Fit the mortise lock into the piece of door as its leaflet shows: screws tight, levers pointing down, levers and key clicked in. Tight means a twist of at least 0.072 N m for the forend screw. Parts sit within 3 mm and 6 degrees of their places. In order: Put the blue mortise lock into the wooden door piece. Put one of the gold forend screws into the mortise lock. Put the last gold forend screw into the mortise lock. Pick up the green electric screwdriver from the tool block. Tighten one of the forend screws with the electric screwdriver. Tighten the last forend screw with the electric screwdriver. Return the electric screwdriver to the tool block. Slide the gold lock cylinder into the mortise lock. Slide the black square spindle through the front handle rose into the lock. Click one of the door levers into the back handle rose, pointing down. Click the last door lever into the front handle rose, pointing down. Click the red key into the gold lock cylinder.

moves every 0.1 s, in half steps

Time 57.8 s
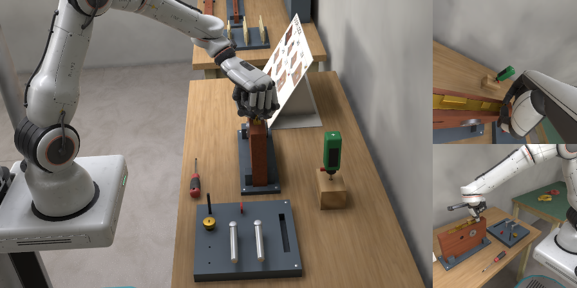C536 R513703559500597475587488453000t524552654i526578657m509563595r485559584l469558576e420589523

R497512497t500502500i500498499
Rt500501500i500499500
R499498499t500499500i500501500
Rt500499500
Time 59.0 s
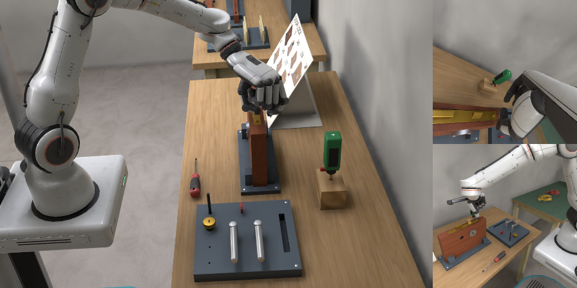C536 R518698556499597475587488453006t524547654i525587657m509562599r486559590l469558581e420588522

Rm500500503r500499502
Rm500500503r500499502l500499502
Rm500500503
Ri500501500m500500503r500499501l501499501
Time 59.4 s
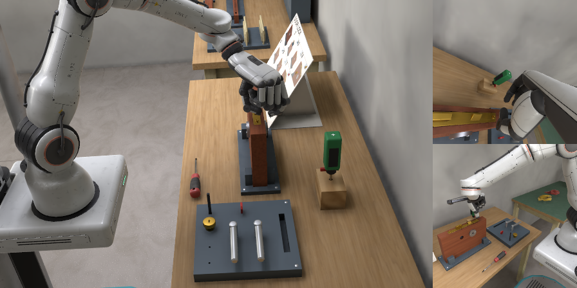C536 R519698556500597475587488453006t524547654i525587657m509562603r486558592l469556583e421589521

Rt501495506i499507507m500501506r500499502l501499501
Rt500479518i498525519m498506532r500498520l502498506
Rt500456523i502546521m496538563r498514555l502500538
Rt499451515i505549511m496571564r495561575l496533566
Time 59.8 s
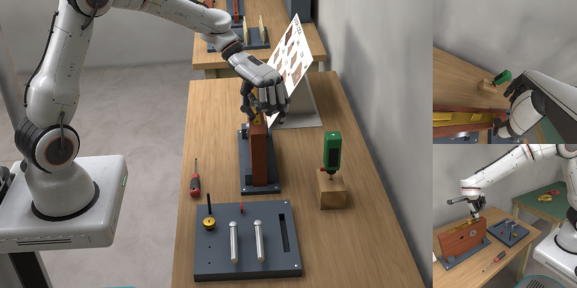C536 R519698556500597475587488453045t524525673i524615677m507568639r486555617l471552595e421589521

Rt499461503i505532500m499571539r496584558l488582557
Rt498481498i504514497m500551511r499569523l489587523
Rt498491498m501524501r501535502l495551498
Rt498496499r501517497l501517494
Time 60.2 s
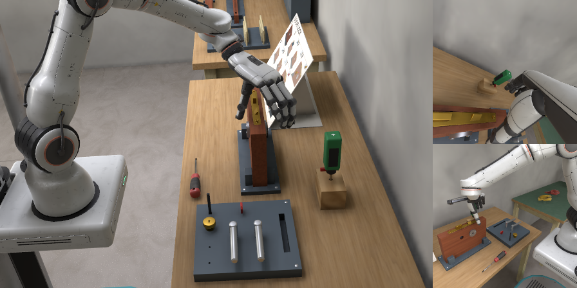C536 R519698556500597475587488453136t522486676i530645678m506647678r482643674l460641649e421589521

Rl501507496
R500496497500498500500t500504501i500499500m500497500r500500499l501500500
R504490496501484501500t500510501i500494500m500491500r500490500l500494503
R511482494501468504500t500515501i500491500m500488500r500488500l499490505
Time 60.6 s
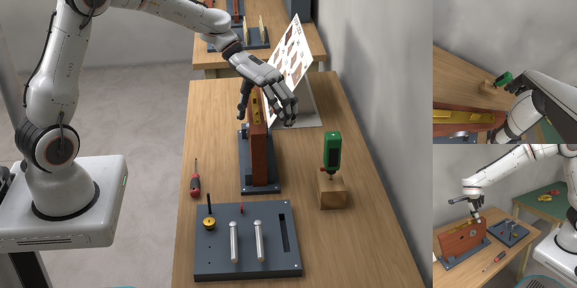C536 R519697556500597475590489458132t522489676i530641679m506645678r483645673l461640650e420588520

R527464490504452507500t500513500i500494499m500488500r500488500l500490504
R541450487506442509500t500511500i500492499m500488500r500488500l500490504
R548446483506440509500t500512500i500491499m500488500r500488500l500491502
R548452480506444509500t500513500i500490500m500488500r500488500l500488501
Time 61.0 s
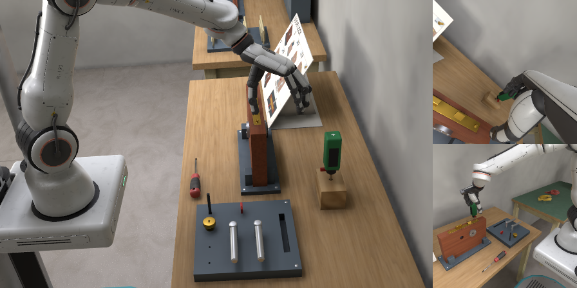C536 R529688553503597478600497501098t522508677i530627678m506627678r483626673l461624655e415583510

R545460480506452506500t500512500i500489500m500488500r500488500l500488500
R541466482506458503500t500510500i500488500m500488500r500488500l500489500
R534474483504464504500t500510500i500489500m500488500r500488500l500496500
R530480482504468504500t500509500i500488500m500490500r500495500l500496500
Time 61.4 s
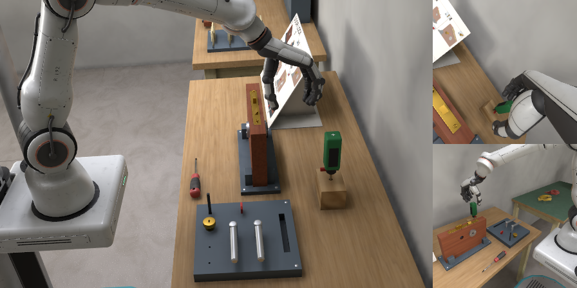C536 R538681550505598481595501532070t522522677i529614678m506612678r483611673l461613655e416582505

R530484482504470504500t500501500i500499500m500499500r500497500l500500499
R528486483506472503500i500499500m500498500r500498500l500499500
R526490483504472504500t500498500i500499500r500497500
R526492483503472503500t500504500i500495500l500499500
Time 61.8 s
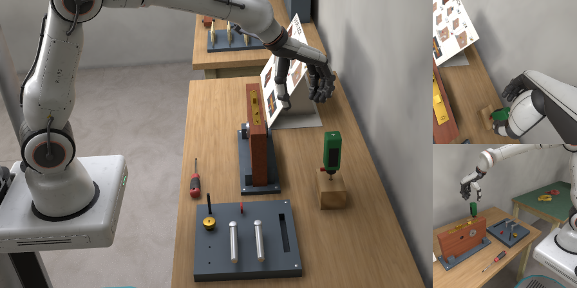C536 R543680547505599484587503550067t522522677i530611678m506609678r483609673l461612655e421583503

R527494482504472504500t500502500i500498500m500498500l500499500
R527496479504470504500t500502500i500499500
R530500476504466504500t500505500i500497500m500498500
R533502476503460506500t500502500i500498500m500499500
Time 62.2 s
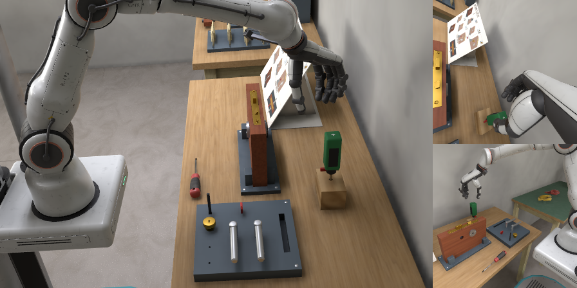C536 R551679543506599487570505572059t522526677i529607678m506607678r483608673l461611655e429587501

R535508473504456507500i500499500
R535514470506452509500m500501500
R537522466506448509500
R535528465506444509500
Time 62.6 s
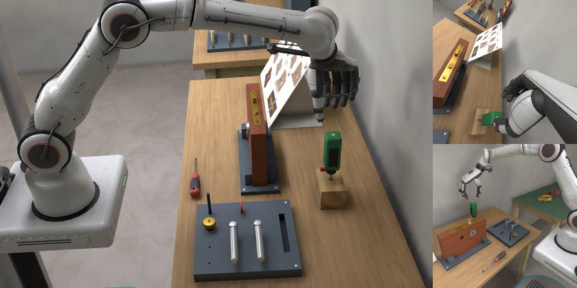C536 R559683537505600491537506592059t522526677i529606678m506607678r483608673l461611655e445597498

R528530469504448510500
R520526475503454508500
R511524483501462507500
R506526489500474506500
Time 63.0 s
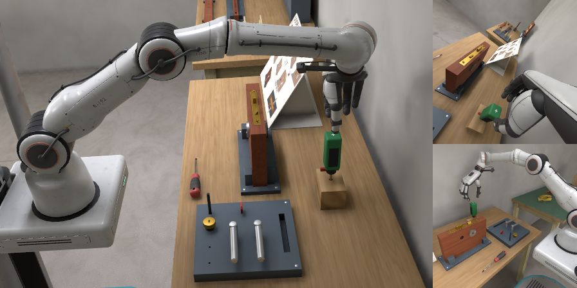C536 R563689533502600495505505600059t522526677i529606678m506608678r483608673l461611655e461616496

R499526496501488504500
R496520499500496503500
R496512499
R499506499
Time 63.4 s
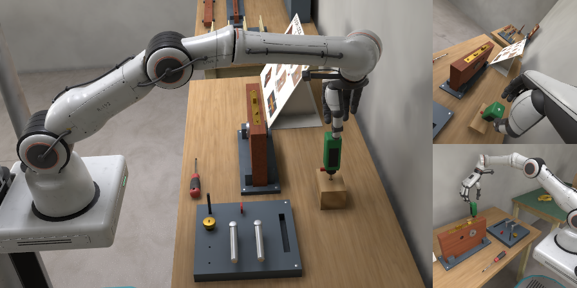C536 R563693532500600495501505600059t522526677i529606678m506608678r483608673l461611655e465621496

hold
hold
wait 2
R496518499
R496542499
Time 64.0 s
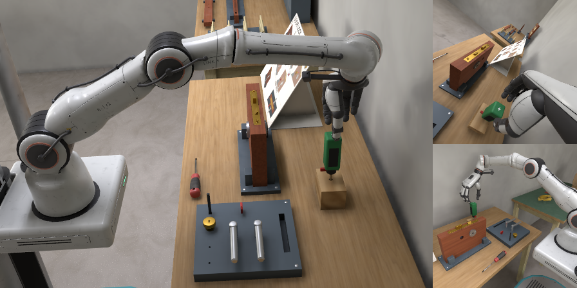C536 R563694532500600494502506600059t522526677i529606678m506608678r483608673l461611655e465621496

R496562499501500499500
R496570499500500497500
R496574499
R497572500
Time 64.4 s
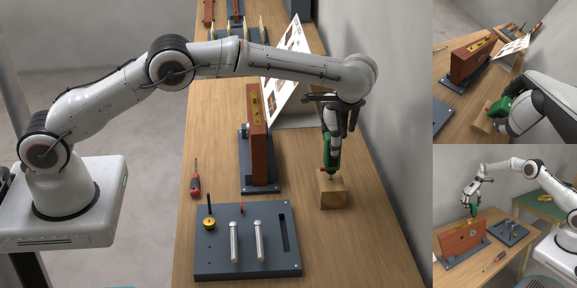C536 R563709532501600494502506600059t522526677i529606678m506608678r483608673l461611655e466623496

R499568499
R499560499t500503500i500497500m500497500r500497500l500497500
R497544497t500509500i500491500m500491500r500492500l500492500
R499526499t500512500i500488500m500488500r500488500l500488500
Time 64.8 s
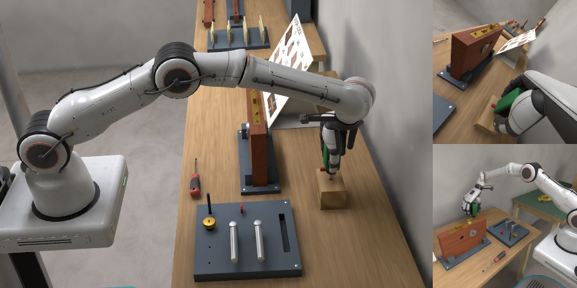C536 R563723532501600494502506600053t522529677i529603678m506604678r483605673l461607655e468628496

R499512499t500511500i500487500m500488500r500488500l500488500
Rt500511500i500495500m500488500r500488500l500488500
Rt500506498i500496499m500499499r500495500l500495500
Rt502524493i500487496m500495497
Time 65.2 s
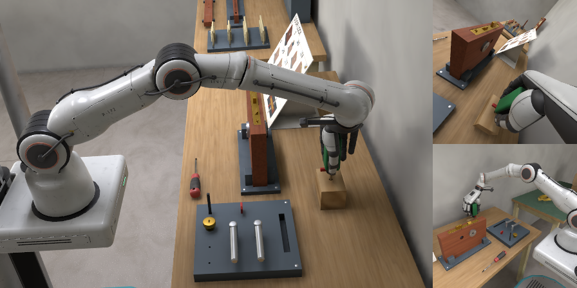C536 R563724533501600495502505600038t522536678i530596679m506596679r483590673l461593655e468628496

Rt503539485i499478493m500491495
R497494497t504543483i499476492m500488495
R497474497t504543484i499473492m500485495r500499500l500499500
R499446499t504541485i499472491m501484495r500498500l500498500
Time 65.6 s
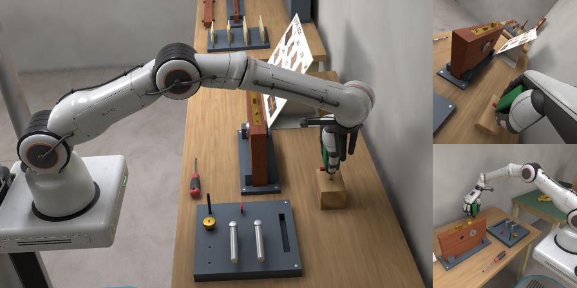C536 R563724532501600495502505600035t522541676i529597678m506598678r483591673l461594655e468627496

R499420499
R499412499
R499422499
R497442503500502500500
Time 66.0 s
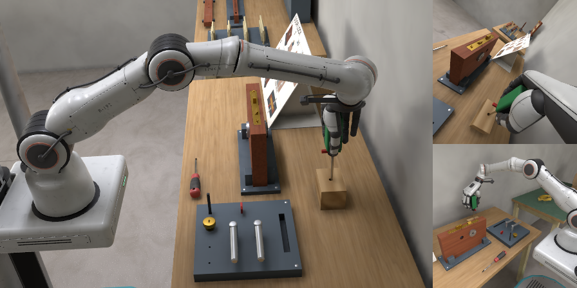C536 R563707532502600495502505600035t522540676i529597678m506598678r483589673l461592655e465622496

R490460518500510500500
R483466540500518500500
R470464566500524500500
R459458586500526500500
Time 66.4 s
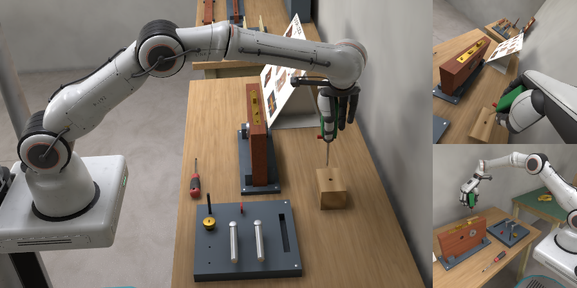C536 R560700541501600494514505599035t522540676i529597678m506597678r483589673l461592655e459613499

R449450596500526500500
R444450597500524500500
R442448595501522499500
R439448592501522499500
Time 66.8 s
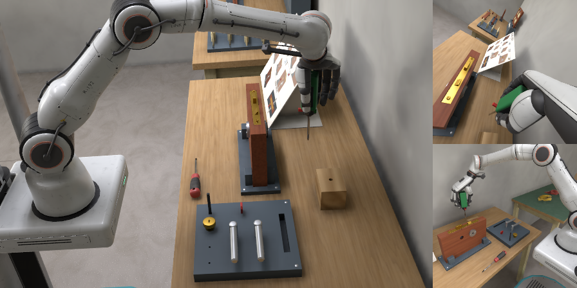C536 R549690562499600494532506595035t522540676i529597679m506598678r483589673l461592655e446600506

R437448587501522501500
R433448589501522501500
R432448585501520499500
R428444583501520499500
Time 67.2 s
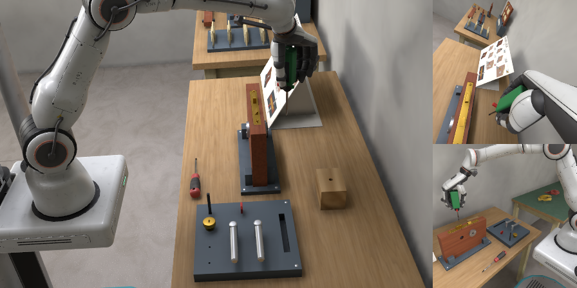C536 R535680582498600495547506588035t522540676i529597679m506598678r483589673l461592655e433591511

R426446579500522500500
R425448577501524501500
R426454570503524500500
R433464561501524499500
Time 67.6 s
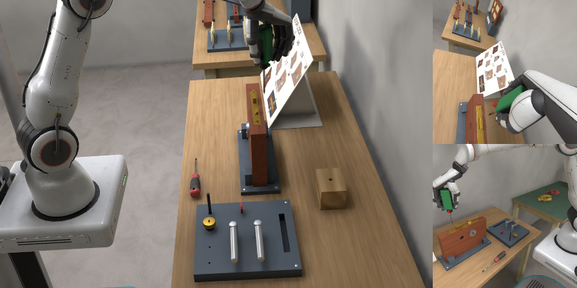C536 R519669599497600496562505578035t522540676i529597679m506598678r483589673l461592655e421586514

R453488538500518500500
R476510518501512501500
R492518503
R497514497
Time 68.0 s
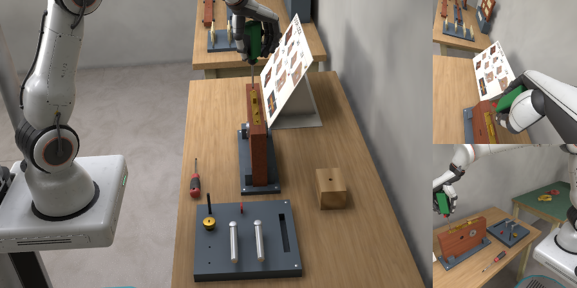C536 R513670605497600496570505572035t522540676i529597679m506598678r483589673l461592655e417585515

R500504497500500500500
hold
R497496497
Rt504540485m500483494
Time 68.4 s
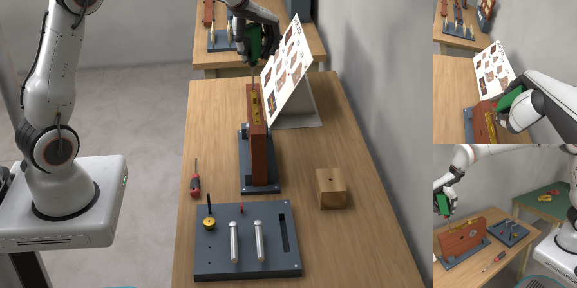C536 R513672604496600496570505571035t522540676i529597679m506598678r483589673l461592655e417585515

hold
hold
R499496499
R500502500
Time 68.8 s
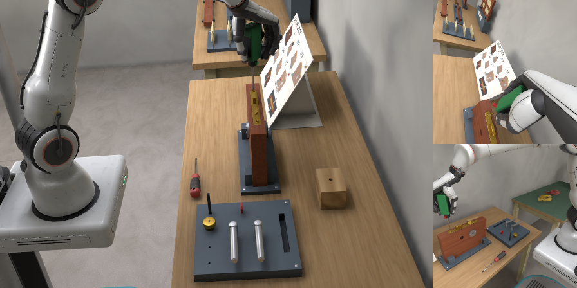C536 R513672605496600496570505571035t522540676i529597678m505597678r483589673l461592655e417585515

R501506501500502500500
R500512500
R499508499
R496508496
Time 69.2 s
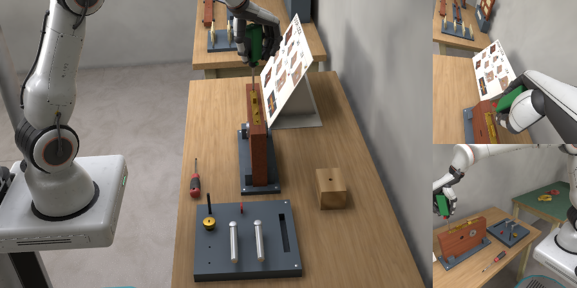C536 R513672605496600496570505571035t522540676i529597678m505597678r483589673l461592655e418585516

R497510497
R497510497
hold
hold
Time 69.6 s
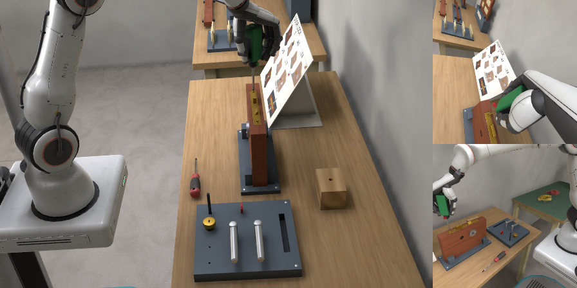C536 R513673605497600496570505571035t522540676i529597678m505597678r483589673l461592655e418585516

hold
R497510497
R497512497500502500500
hold
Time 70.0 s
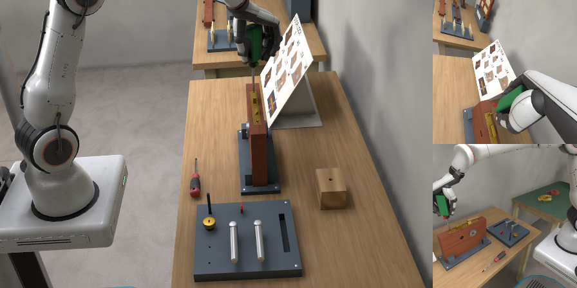C536 R513673605497600497571505570035t522540676i529597678m505597678r483589673l461592655e418585516

R496510496
hold
hold
hold
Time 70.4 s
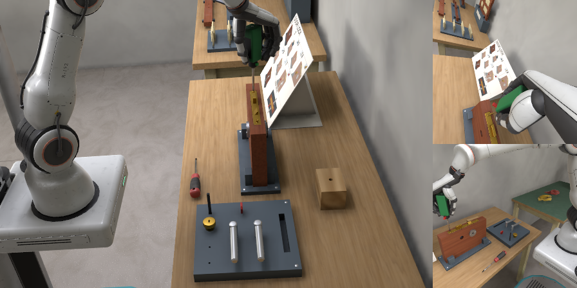C536 R513673605497600497571505570035t522540676i529597678m505597678r483589673l461592655e418585516

R499510496
hold
R497512497
hold
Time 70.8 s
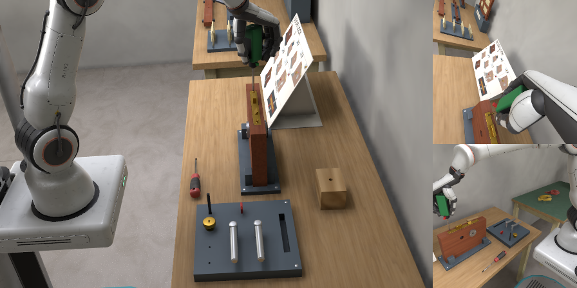C536 R513673605497600497571505570035t522540676i529597678m505597678r483589673l461592655e418585516

hold
R497510494500502500500
hold
R497510497
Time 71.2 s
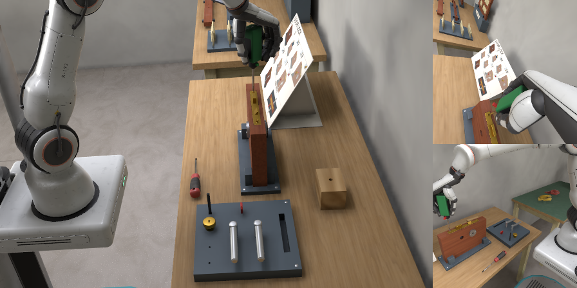C536 R513673605497600497572505570035t522540676i529597678m505597678r483589673l461592655e418585516

hold
R497510497t503540485m501483493
hold
R497512497
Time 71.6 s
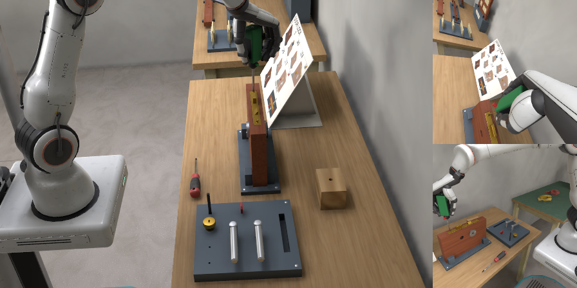C536 R513673605497600497572505570035t522540676i529596678m505597678r483589673l461592655e418585516

hold
hold
R497510497500502500500
hold
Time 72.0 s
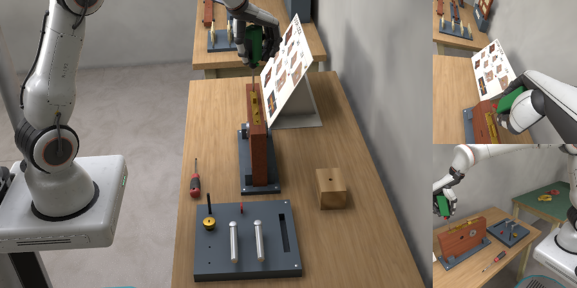C536 R513673605497600497572505569035t516540676i529595678m506598678r483589673l461592655e418585516

hold
R500496497500500500500t511541485
Rt514542485i499477492m500481493
Rt517543485
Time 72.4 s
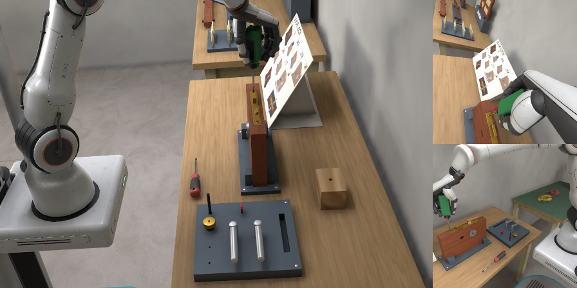C536 R513673605496600497571505571035t511538675i530591677m507598678r483589673l461592655e418585516

Rt519544485i499479493
Rt520544484
R500496497500498500500
R500496497500486500500t521544484
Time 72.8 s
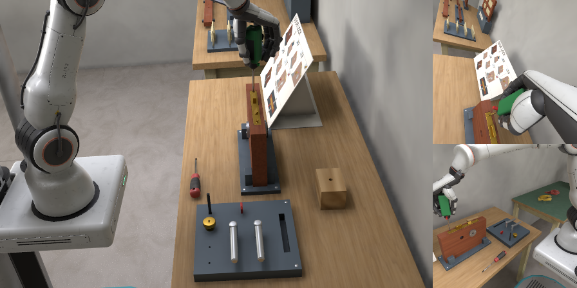C536 R513673605496600496568505574036t513538676i530592678m507598678r483589673l461592655e418585516

R499494499500476500500
R499492499501470499500
R497490500501472499500
R497486500501478499500
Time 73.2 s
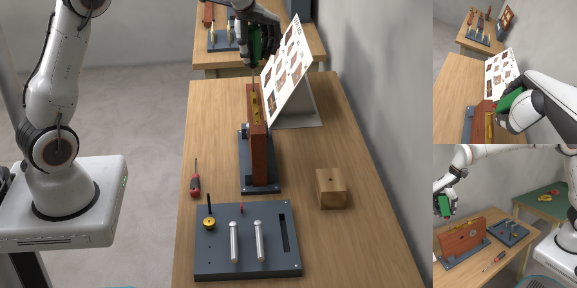C536 R513673605498600495549505587036t522538676i530594678m506595678r483589673l461592655e421587516

R497482500500484500500i499475491m500485494
R497476500500490500500
R497468500t507543484i499473491
R499456499t501543483i499474492m501487496
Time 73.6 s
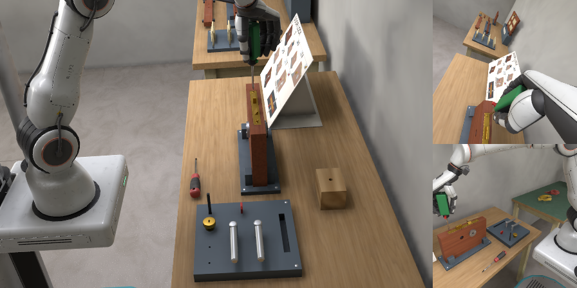C536 R513669606499600495543505590035t528539676i529596678m505594678r483589673l461592655e422587516

R497460486501504499500
R499480465500510500500
R499480439500516500500
R498480407500520500500
